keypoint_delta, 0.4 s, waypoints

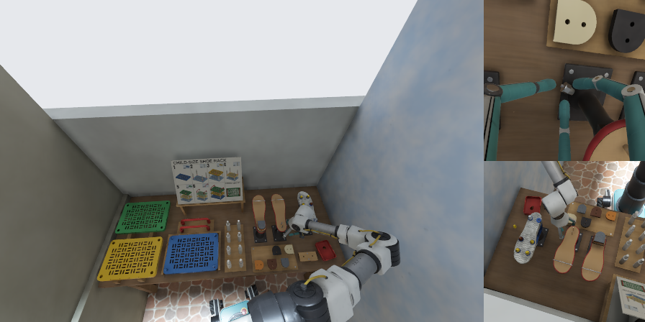R 292 1228 432, -14 99 -1, -94 -13 31, 28, tips 0 -21 199, 18 10 199, -18 10 200. Base. Camera 2033, 0 75 66, 100 1 0

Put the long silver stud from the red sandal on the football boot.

R492524502504501499498500508t500500500i500501500m500500500 B500500500
